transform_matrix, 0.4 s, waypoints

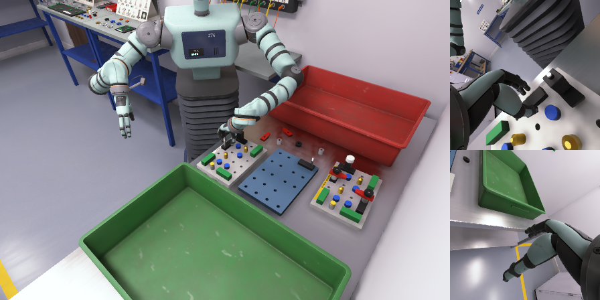R 509 -292 192, 0 1 -100, 100 0 0, 81, tips 13 -10 103, 18 89 104, 3 90 105. L 456 66 41, 0 0 -100, 72 70 0, 32, tips 12 -17 104, 20 -62 105, 6 -62 105. Base. Camera 1327 1 783, -74 4 -67, 8 100 -3
right matrix: 0.003 1.000 0.000 0.509 1.000 -0.003 0.005 -0.292 0.005 0.000 -1.000 0.192; gripper: 0.081; thumb: 0.013 -0.010 0.103; index: 0.018 0.089 0.104; middle: 0.003 0.090 0.105
left matrix: -0.697 0.717 0.001 0.456 0.717 0.697 0.001 0.066 0.000 0.002 -1.000 0.041; gripper: 0.032; thumb: 0.012 -0.017 0.104; index: 0.020 -0.062 0.105; middle: 0.006 -0.062 0.105
base: 0.000 0.000 0.000

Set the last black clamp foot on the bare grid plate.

right matrix: 0.000 1.000 -0.002 0.508 1.000 0.000 -0.001 -0.292 -0.001 -0.002 -1.000 0.192
left matrix: -0.691 0.722 0.001 0.461 0.722 0.691 0.001 0.076 0.000 0.002 -1.000 0.091; gripper: 0.036; thumb: 0.013 -0.015 0.104; index: 0.020 -0.064 0.105
